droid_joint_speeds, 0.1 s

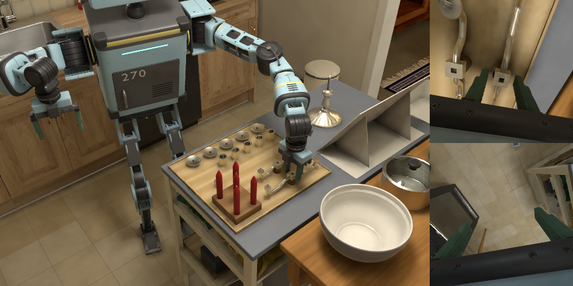R joints 134 72 -95 121 -74 101 -130, 379 -346 290, 0 0 -100, 0 100 0, 110. L joints 105 33 -108 49 101 -72 -60, 630 358 51, 0 0 -100, 97 26 0, 44. Torso joints 461. Base. Camera 1551 -259 1077, -73 26 -63, 37 93 -4

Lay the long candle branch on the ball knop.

[0.00, 0.00, 0.00, 0.00, 0.00, 0.00, 0.00, 0.00, 0.00, 0.00, 0.00, 0.00, 0.00, 0.00, 0.00, 0.60, 0.000, 0.000, 0.000, 0.00]
